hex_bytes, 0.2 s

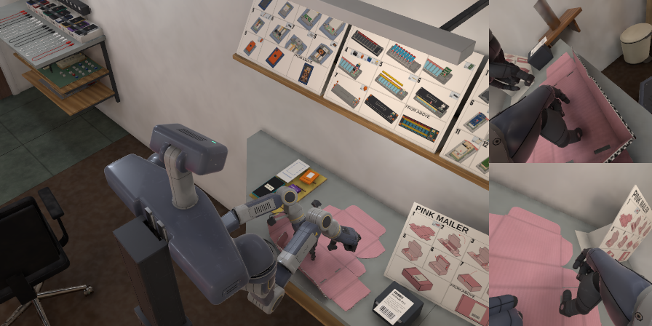R 291 1464 1108, -2 100 -1, 97 2 22, 29, tips 15 16 107, 16 78 107, 6 43 75, -10 40 66, -22 39 60. L 156 1528 1148, 1 100 1, -64 0 77, 37, tips 16 -16 124, 14 -92 125, 6 -43 74, -10 -40 66, -21 -39 59. Base. Camera 1545, -3 68 73, 100 5 0

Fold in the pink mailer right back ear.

7FC804801800800800B1E8008008008008008008008008008008008008008008007FE7FA801800800800C117FD81E806811867809800800800800800800800800800800800800
